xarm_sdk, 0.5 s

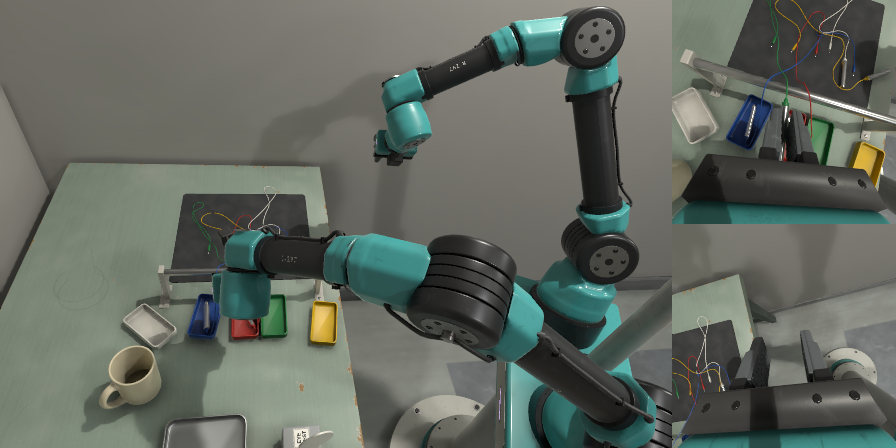R 554 -303 237, 20 -54 -82, -94 -34 -1, 40. L 774 134 134, 42 -57 -71, -84 -53 -7, 10. Camera 496 637 896, 12 -70 -71, -95 -28 12
right.set_servo_cartesian([554.5, -302.6, 237.5, -179.4, -34.9, -70.7])
right.set_gripper_position(360)
left.set_servo_cartesian([774.3, 133.9, 134.3, -174.5, -44.6, -61.5])
left.set_gripper_position(95)

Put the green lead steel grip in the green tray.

right.set_servo_cartesian([554.5, -302.7, 237.4, -179.4, -35.0, -70.7])
left.set_servo_cartesian([690.0, 118.7, 60.2, -180.3, -42.9, -65.4])
left.set_gripper_position(0)
